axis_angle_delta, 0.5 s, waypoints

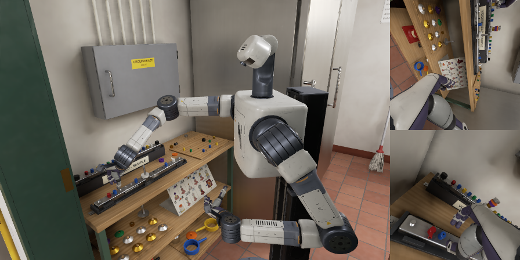R 665 -141 76, 8 -9 -99, 63 -77 12, 33, tips 14 23 124, 23 71 125, 7 72 125, -10 41 60, -22 40 54. L 215 -45 53, -29 -92 26, -64 38 66, 96, tips 15 12 123, 21 -106 124, 4 -106 125, -13 -107 122, -28 -104 102. Base. Camera 330 808 662, -4 -94 -34, -100 6 -4

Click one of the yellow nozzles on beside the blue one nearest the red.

right position: -11.2 -16.3 4.9; rotation: 0.00 -0.02 -1.00 11.7; gripper: 3.3; thumb: 0.0 -0.1 0.0; index: 0.0 -0.1 0.0; middle: 0.0 0.0 0.0; ring: 0.0 -0.1 0.6; little: 0.1 -0.1 0.5
left position: 0.0 -0.1 0.0; rotation: 0.96 0.26 0.03 0.1
